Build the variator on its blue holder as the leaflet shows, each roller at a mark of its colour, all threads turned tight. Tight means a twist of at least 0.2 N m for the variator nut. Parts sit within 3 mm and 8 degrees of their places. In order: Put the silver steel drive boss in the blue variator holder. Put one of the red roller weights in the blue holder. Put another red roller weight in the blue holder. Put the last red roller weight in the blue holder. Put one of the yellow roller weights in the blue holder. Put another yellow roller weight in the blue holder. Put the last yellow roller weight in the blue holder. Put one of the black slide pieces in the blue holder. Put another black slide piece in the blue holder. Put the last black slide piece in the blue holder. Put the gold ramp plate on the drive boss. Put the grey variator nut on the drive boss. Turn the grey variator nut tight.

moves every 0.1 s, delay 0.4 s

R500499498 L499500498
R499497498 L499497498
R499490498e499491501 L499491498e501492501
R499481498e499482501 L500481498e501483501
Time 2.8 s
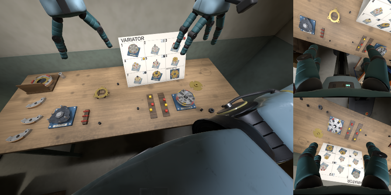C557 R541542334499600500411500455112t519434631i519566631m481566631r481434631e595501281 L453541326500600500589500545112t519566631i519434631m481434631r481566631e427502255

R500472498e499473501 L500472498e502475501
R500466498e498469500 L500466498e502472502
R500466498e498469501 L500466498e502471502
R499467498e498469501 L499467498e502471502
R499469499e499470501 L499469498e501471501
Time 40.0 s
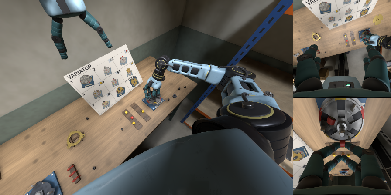C557 R504629339471591472569500428009t518489631i519514631m481504631r481493630e587572316 L453541326500600500589500545112t519566631i519434631m481434631r481566631e427501255

hold
hold
hold
hold
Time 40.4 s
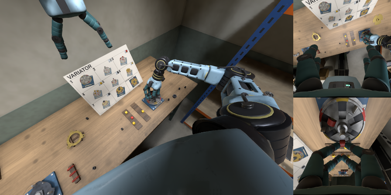C557 R504629339471591472570500428009t518489631i519514631m481504631r481493630e586572317 L453541326500600500589500545112t519566631i519434631m481434631r481566631e427501255

R499501498500499500500
R499503498
R500507498
R500510498
R500512498
R500512498t500507498i500489496m500491496r500509496
R500509499t500502500i500496499m500497499r500503499
R500506499t500499500i500501500m500501500r500499500
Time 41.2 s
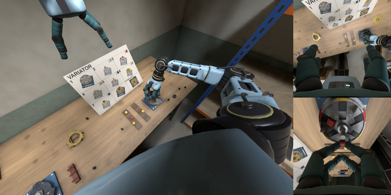C557 R504630339471591472570500429009t518489631i519514631m481504631r481493630e586572317 L453541326500600500589500545112t519566631i519434631m481434631r481566631e427502255

Rt500497500i500503500m500503500r500497500
Rt500495500i500505500m500505500r500495500
Rt500494499i500506500m500510500r500493500
Rt500497499i500507500r500493500
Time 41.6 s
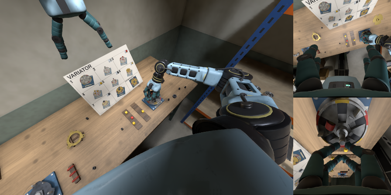C557 R504634339471591471570500429009t518488632i519514631m481505631r481493631e586573316 L453541326500600500589500545112t519566631i519434631m481434631r481566631e427501255

Rt500500499i500507500m500507500
Rt500501500i500507500m500504500
R499498498
R499491498i500506501
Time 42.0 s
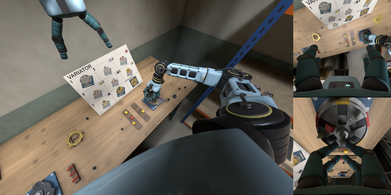C557 R504635339471591472570500429018t518482631i519516631m481511631r481487631e586574316 L453541326500600500589500545112t519566631i519434631m481434631r481566631e427501255

R498483497500498499500i500506501
R493480491499489500500i500506502e491495508
R486484483499478500500t500497500i500508501m500503500r500497500
R477494474499464500500i500501501
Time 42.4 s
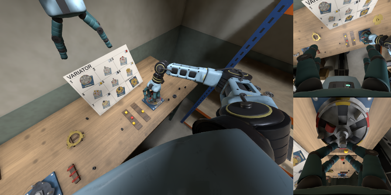C557 R504635339471591472570500429020t518483631i519518630m481517631r481483631e586574316 L453541326500600500589500545112t519566631i519434631m481434631r481566631e427501255

R470504467500453500500i500497500
R466508463500446500500i500495500
R465508460500443500500
R464506458500441500500
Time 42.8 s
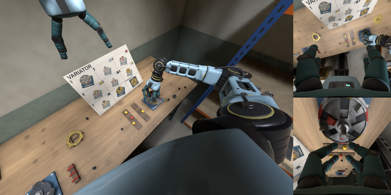C557 R503630337474591469576500435026t518482631i519524631m481517631r481483631e584573318 L453541326500600500589500545112t519566631i519434631m481434631r481566631e427501255

R464504458500441500500
R464501458500442500500
R466500459500445500500e435497503
R471502465500453500500e444492501
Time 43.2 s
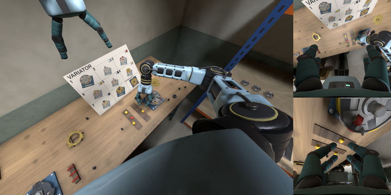C557 R494632327493591460598500482025t518480631i519521631m481520631r481480631e570577322 L453541326500600500589500545112t519566631i519434631m481434631r481566631e427502255

R478506472500463500500e455492499
R487509483500476500500
R494511491
R498508496
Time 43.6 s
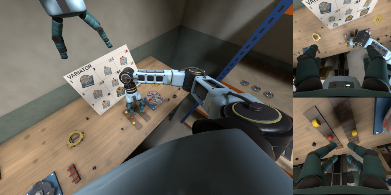C557 R484633315518591463591500542025t518480631i519521631m481520631r481480631e550579325 L453541326500600500589500545112t519566631i519434631m481434631r481566631e427501255

hold
hold
hold
R500500499
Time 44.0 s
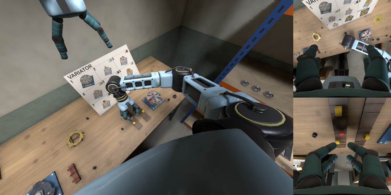C557 R479636308529591471572499569025t518480631i519521631m481520631r481480631e539577325 L453541326500600500589500545112t519566631i519434631m481434631r481566631e428501255

hold
hold
hold
hold
hold
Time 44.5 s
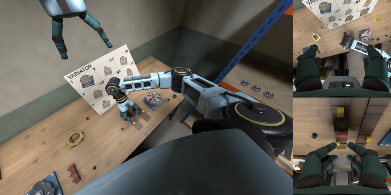C557 R478637308529591471571500570025t518480631i519521631m481520631r481480631e538577324 L453541326500600500589500545112t519566631i519434631m481434631r481566631e427501255

hold
R501509499
R502518500t500505500i500495500m500495500r500504500
R502522499
R501521499500500501500t500505500i500495500m500495500r500504500
R501516499t500505500i500495500m500495500r500504500
R501511499t500505500i500495500m500495500r500504500
R500506499t500505500i500495500m500495500r500504500
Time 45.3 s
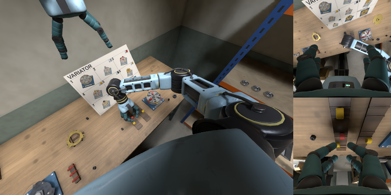C557 R478640308529591471571499570021t518482631i519519631m481518631r481482631e538578324 L453541326500600500589500545112t519566631i519434631m481434631r481566631e427501255

Rt501500500i500499500m500495500r500504500
Rt500499500m500495500r500504501
Ri500499499m500495500r500504500
Rm500495500r500505500
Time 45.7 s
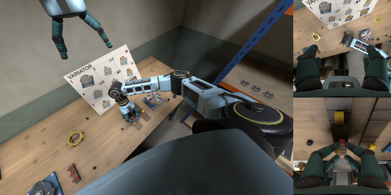C557 R479645308529591471571500570010t518487631i519514632m481512631r481487631e538580323 L453541326500600500589500545112t519566631i519434631m481434631r481566631e427501255

Rr500506500
Rt500503499i500495499m500497499r500503499
Rt500507497i500490496m500492495r500507496
Rt500510496i500486494m500487493r500511493
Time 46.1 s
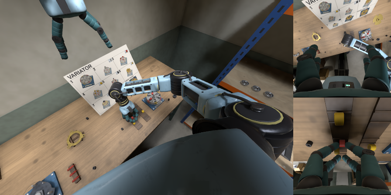C557 R479646308528591471571500570012t518486631i519514632m481506631r481491631e538580323 L453541326500600500589500545112t519566631i519434631m481434631r481566631e427502255

Ri500486494
R500498499r500511494
R500492499r500511495
R501482499
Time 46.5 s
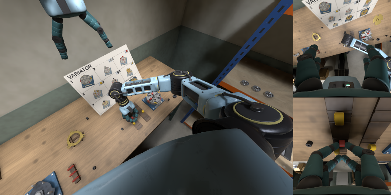C557 R479646308528591471571500570010t518487631i519513631m481505631r481493631e538581323 L453541326500600500589500545112t519566631i519434631m481434631r481566631e427501255

R503468501500499500500
R508457505500497500500
R521455516500493500500e517471515
R535460528500488500500e527462517
R550473539500483499500e536460516
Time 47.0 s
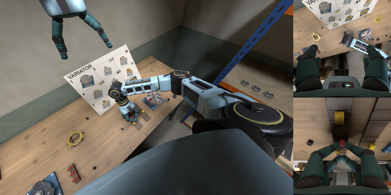C557 R479644308528591471571500570009t518488631i519513631m481505630r481493630e538580323 L453541326500600500589500545112t519566631i519434631m481434631r481566631e427501255

R559484546499480499500
R563493549499478499500
R565497551499477499500
R565498551500477499500
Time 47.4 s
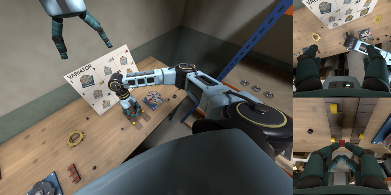C557 R483631312530592473567500574009t518488631i519513631m481504630r481493630e543573327 L453541326500600500589500545112t519566631i519434631m481434631r481566631e427501255

R563499549500478499500
R554499541500482499500
R541500531500486499500
R526504518500491499500
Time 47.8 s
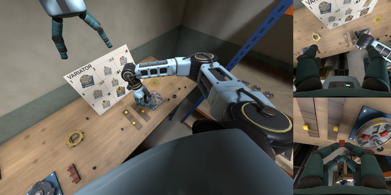C557 R504628329535592480547501588009t518488631i519513631m481504630r481493630e561563329 L453541326500600500589500545112t519566631i519434631m481434631r481566631e427501255

R513507509
hold
R501504500
R500501499501499500500
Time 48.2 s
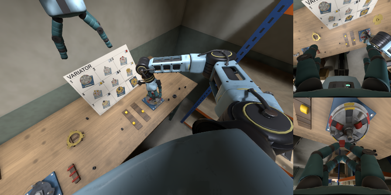C557 R518628341538591487531501595009t518488631i519513631m481504630r481493630e569561328 L453541326500600500589500545112t519566631i519434631m481434631r481566631e427501255

hold
hold
hold
hold
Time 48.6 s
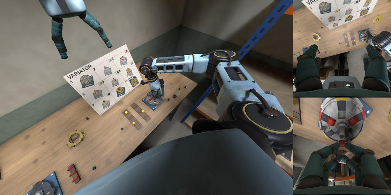C557 R522629343539591488527501596009t518488631i519513631m481504630r481493630e571561327 L453541326500600500589500545112t519566631i519434631m481434631r481566631e427501255

hold
hold
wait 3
R499499498
hold
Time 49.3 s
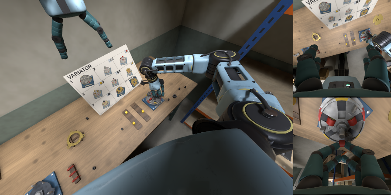C557 R522630343539591489527500596009t518488631i519513631m481504630r481493630e571561327 L453541326500600500589500545112t519566631i519434631m481434631r481566631e427501255

hold
R499501498500501500500
R499504498
R499507499
R499510499
R500511499
R500512498t500506498i500490496m500492496r500508496
R500510498t500502499i500497499m500497499r500503499
Rt500499500i500501500m500501500r500499500
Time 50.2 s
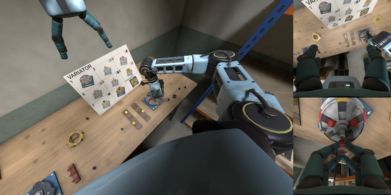C557 R521631343539591489527500596009t518488631i519513631m481504630r481493630e571561327 L453541326500600500589500545112t519566631i519434631m481434631r481566631e427501255

R499503499t500497500i500503500m500503500r500497500
Rt500495500i500505500m500505500r500495500
Ri500504500
R500500499t500499500
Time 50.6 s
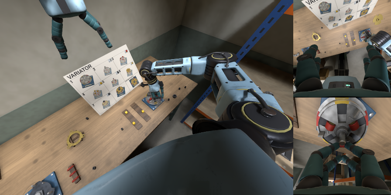C557 R521634343539591488527500596010t518487631i519513631m481505631r481493630e570563327 L453541326500600500589500545112t519566631i519434631m481434631r481566631e427501255

Rt500501500i500503500
Ri500503500
hold
Ri500504501
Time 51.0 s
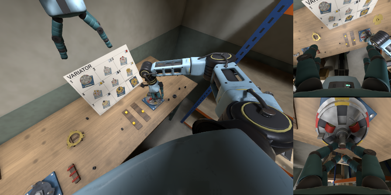C557 R521635343539591489527500596017t518483631i519516631m481509631r481489631e570563327 L453541326500600500589500545112t519566631i519434631m481434631r481566631e427501255

hold
hold
R501500499i500504501
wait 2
R500491499i500505502
R499482497500501500500
R490473490500506500500
R480470480500512500500t500497500i500507501m500508500r500494500
R464474466500521500500i500501500m500509500
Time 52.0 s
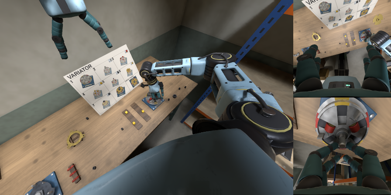C557 R521635343539591489527500596017t518484631i519517630m481510631r481487631e570563327 L453541326500600500589500545112t519566631i519434631m481434631r481566631e427501255

R451483455500528499500t500497500i500499499r500494500
R445500449500532499500i500497499m500505500
R445515449500532499500
R455526457500526500500e468518500
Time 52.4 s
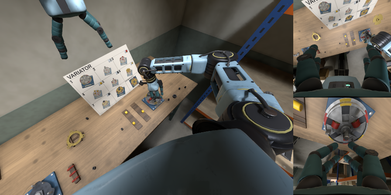C557 R518628340538592486534500594024t518483631i519523632m481513631r481485631e570561327 L453541326500600500589500545112t519566631i519434631m481434631r481566631e427501255

R467531468500520500500
R481528480
R490521489
R496513494
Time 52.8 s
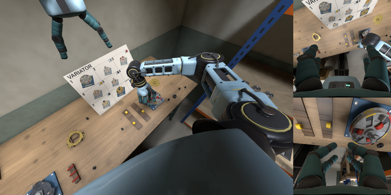C557 R501629324532591474564499577024t518480631i519521631m481520631r481481631e558566329 L453541326500600500589500545112t519566631i519434631m481434631r481566631e427501255

R499506498500501501500
hold
hold
hold
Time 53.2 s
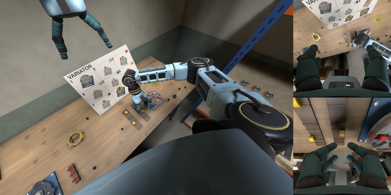C557 R496636319529591471571499570024t518480631i519521631m481520631r481480631e554569329 L453541326500600500589500545112t519566631i519434631m481434631r481566631e427501255

hold
hold
R500509498500505500500
R500517498500509500500t500504500i500495500m500495500r500504500
R500522498500509500500
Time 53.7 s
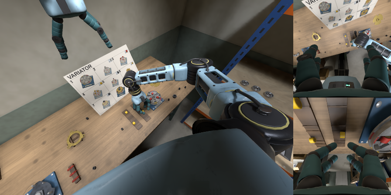C557 R495637319528591471572500570024t518480631i519521631m481520631r481480631e554569328 L453541326500600500589500545112t519566631i519434631m481434631r481566631e427501255

R500521499t500504500i500495500
R500516499t500504500i500495500m500495500r500504500
R500511499t500504500i500495500m500495500r500504500
R499506499501501500500t500504500i500495500m500495500r500504500
Rt500499500i500499500m500495500r500504500
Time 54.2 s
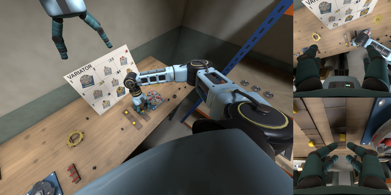C557 R495641319527591469576500565018t518483631i519518631m481517631r481483631e554571328 L453541326500600500589500545112t519566631i519434631m481434631r481566631e427501255

Rt500499500m500495500r500504500
R500500498500500500500i500500499m500495500r500504500
Rm500495500r500504500
Rr500504501
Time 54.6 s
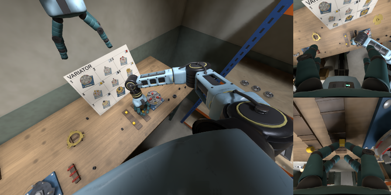C557 R495645319526591468578500563011t518487631i519514632m481512631r481487631e554573327 L453541326500600500589500545112t519566631i519434631m481434631r481566631e427501255

Rr500504500
Rt500501499i500498499m500498499r500501499
Rt500505499i500493498m500493497r500505497
Rt500508497i500489496m500488494r500510495
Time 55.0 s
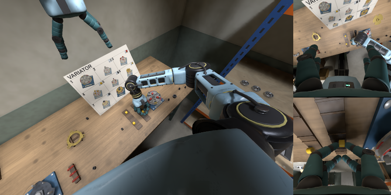C557 R495646319526591468578500563013t518485631i519514631m481506631r481491631e554573327 L453541326500600500589500545112t519566631i519434631m481434631r481566631e427502255

R500498499t500509497i500487495m500487493r500512494
R500492499
R501483500i500487495m500488494r500512494
R504472503500503500500
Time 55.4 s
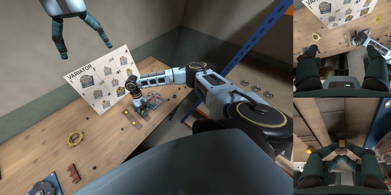C557 R495646319526591468578500563011t518486631i519514631m481506631r481492631e554573327 L453541326500600500589500545112t519566631i519434631m481434631r481566631e427501255

R509464507500506500500
R519459516500512500500
R530458524500518500500
R539465533500525500500
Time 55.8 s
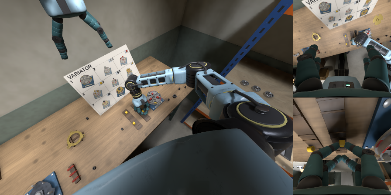C557 R495643319526591468578500563009t518487631i519513631m481504630r481493630e555572328 L453541326500600500589500545112t519566631i519434631m481434631r481566631e427501255

R544476537500528500500
R540489534500525499500
R532498526500520499500
R520505516500513499500
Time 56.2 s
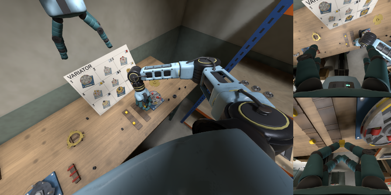C557 R500633323522591466584500555009t518487631i519513631m481504631r481493630e562567328 L453541326500600500589500545112t519566631i519434631m481434631r481566631e427501255

R510508508
R503507502
hold
hold
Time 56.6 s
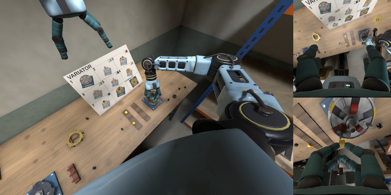C557 R511627334512591461595500530009t518487631i519513631m481504631r481493630e574564325 L453541326500600500589500545112t519566631i519434631m481434631r481566631e427502255

hold
hold
hold
hold
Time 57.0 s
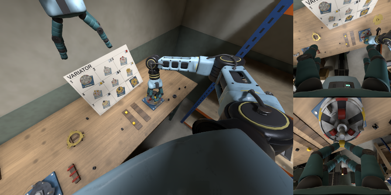C557 R514630336510591460597500524009t518487631i519513631m481504631r481493630e576564325 L453541326500600500589500545112t519566631i519434631m481434631r481566631e427501255

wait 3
R500501499500499500500
R500503499
R500507499
R500510499
R500512499
R500512499t500505498i500490496m500491496r500509496
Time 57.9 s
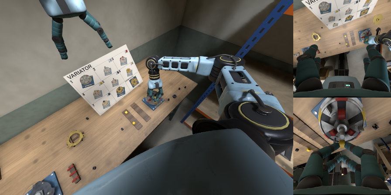C557 R514630336510591461597500525009t518487631i519513631m481504631r481493630e576564325 L453541326500600500589500545112t519566631i519434631m481434631r481566631e427501255

R500509499t500502500i500497499m500497499r500503499
R500506499t500499500i500501500m500501500r500499500
R500503498t500497500i500503500m500503500r500497500
Rt500496500i500505500m500504500r500496500
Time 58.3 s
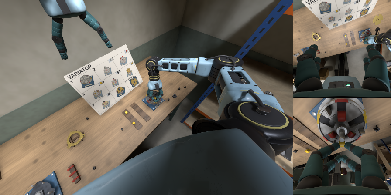C557 R514633336510591460597500525009t518487631i519513631m481504631r481493630e576565325 L453541326500600500589500545112t519566631i519434631m481434631r481566631e427501255

Rt500496500
Ri500502500r500497500
Rt500496501i500499500
Rt500496501
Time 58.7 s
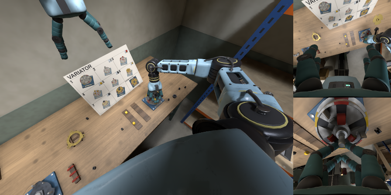C557 R514635336510591461597500525012t518486631i519514631m481506631r481491631e575566324 L453541326500600500589500545112t519566631i519434631m481434631r481566631e427501255

R499498498
R499491498t500496501
R497483497500499500500t499495501
R485479492500495500500t499496500
